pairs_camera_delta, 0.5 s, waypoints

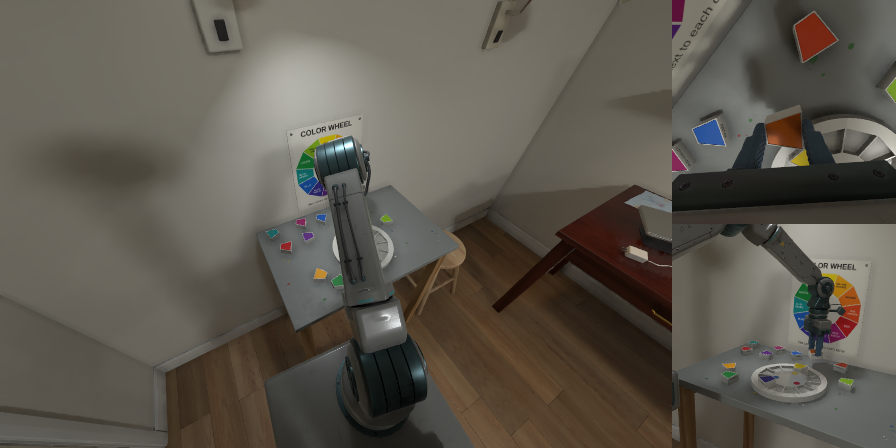R 52 -58 994, 0 69 73, 98 16 -14, 40. Base. Camera 749, 0 -69 -72

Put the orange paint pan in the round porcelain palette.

position x=+70 y=+42 z=-42 rotation rx=-0.3 ry=-36.6 rz=-38.3 grip=-6 | base forward=+0 left=+0 turn_left=+0.0
